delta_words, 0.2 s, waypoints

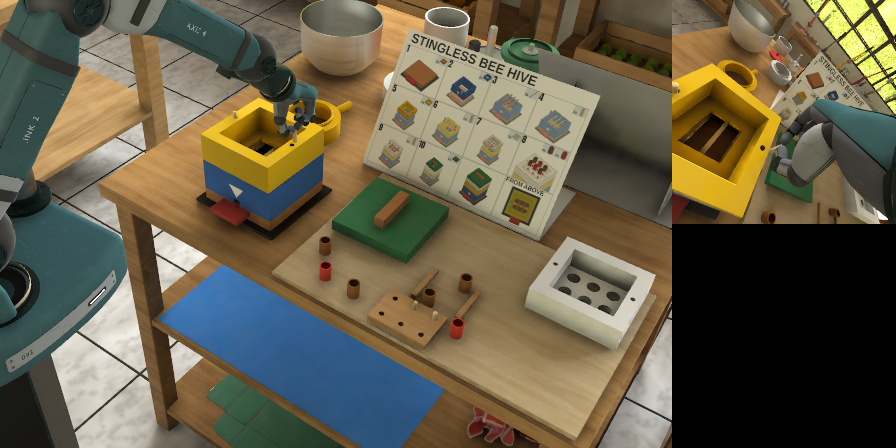R -42 854 1232, 0 100 -1, 68 0 73, 0, tips 18 35 107, 19 53 108, 6 44 64. Base. Camera 1053, 2 66 75, 100 -4 0

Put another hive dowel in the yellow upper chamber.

R left 6 down 7 away 8 tipaway 1 ccw 1t500503498i500497498m500500500 B500500500
